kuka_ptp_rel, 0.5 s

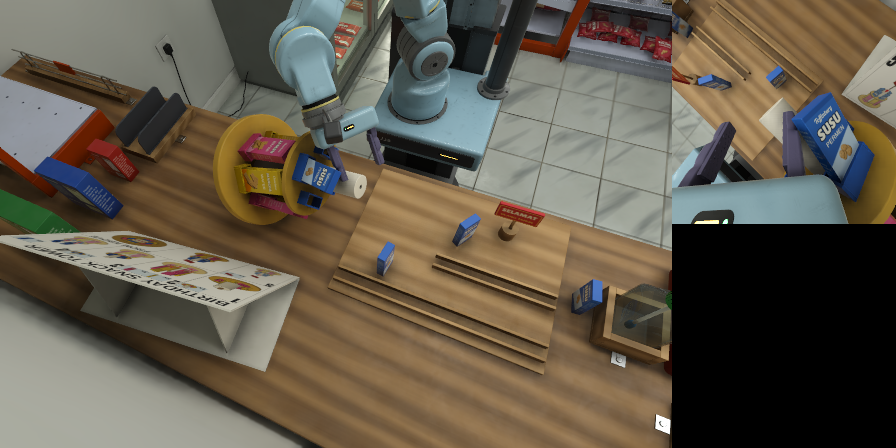R joints 52 15 45 110 21 50 85, 542 -4 1077, 41 49 -77, 77 -63 0, 58. Torso joints 457. Base. Camera 888 171 1604, -42 -25 -87, -40 91 -7

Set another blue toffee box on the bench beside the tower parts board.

PTP_REL {A1 -13.56, A2 6.05, A3 1.39, A4 -0.10, A5 -2.00, A6 -5.80, A7 1.81}
